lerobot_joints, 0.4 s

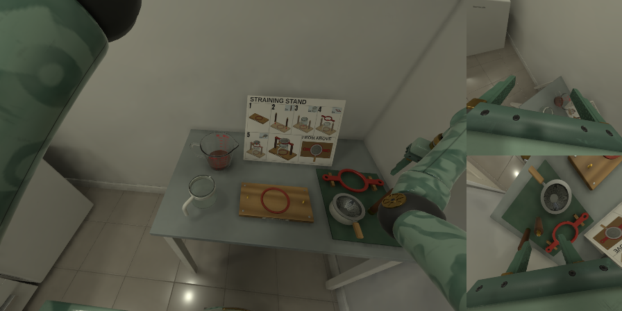R joints 56 7 45 69 28 -143 44, 512 -484 226, 6 5 -100, 56 82 8, 55. L joints 122 -23 64 138 50 125 -108, 309 455 572, 68 28 -67, 64 -67 37, 110. Torso joints 407. Base. Head 6 47. Camera 123 8 684, 68 7 -73, 10 -100 0
{"right_j1.pos": 56.4, "right_j2.pos": 6.7, "right_j3.pos": 45.0, "right_j4.pos": 68.8, "right_j5.pos": 28.2, "right_j6.pos": -143.1, "right_j7.pos": 44.3, "right_grip.pos": 50, "left_j1.pos": 121.6, "left_j2.pos": -22.5, "left_j3.pos": 63.6, "left_j4.pos": 137.9, "left_j5.pos": 49.6, "left_j6.pos": 124.6, "left_j7.pos": -108.3, "left_grip.pos": 100, "t1.pos": 407.5, "forward.pos": 0.0, "left.pos": 0.0, "turn_left.pos": 0.0, "pan.pos": 5.7, "tilt.pos": 47.0}

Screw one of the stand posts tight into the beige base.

{"right_j1.pos": 52.7, "right_j2.pos": 9.7, "right_j3.pos": 39.3, "right_j4.pos": 66.4, "right_j5.pos": 31.7, "right_j6.pos": -142.0, "right_j7.pos": 33.2, "right_grip.pos": 50, "left_j1.pos": 121.6, "left_j2.pos": -22.6, "left_j3.pos": 63.6, "left_j4.pos": 137.9, "left_j5.pos": 49.6, "left_j6.pos": 124.6, "left_j7.pos": -108.3, "left_grip.pos": 100, "t1.pos": 407.4, "forward.pos": 0.0, "left.pos": -0.1, "turn_left.pos": 0.0, "pan.pos": 5.7, "tilt.pos": 47.0}
